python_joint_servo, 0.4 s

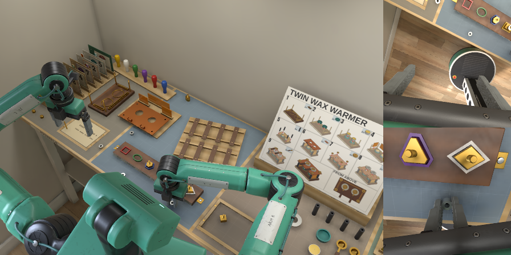R joints 84 10 -91 111 -96 90 -79, 419 68 17, 0 0 -100, 0 -100 0, 17. L joints 133 74 -96 117 -62 115 -132, 404 397 314, 0 0 -100, 0 -100 0, 110. Torso joints 551. Base. Camera -198 -264 1166, 63 26 -73, 37 -93 -1
right.servo_j([1.473, 0.175, -1.597, 1.932, -1.677, 1.566, -1.381])
right.gripper.move(0.017)
left.servo_j([2.318, 1.295, -1.676, 2.035, -1.089, 2.008, -2.303])
left.gripper.move(0.110)
torso.move(0.551)
base.move(0.000, 0.000, 0.000)

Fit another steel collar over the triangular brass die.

right.servo_j([1.553, 0.158, -1.514, 1.846, -1.575, 1.630, -1.452])
right.gripper.move(0.000)
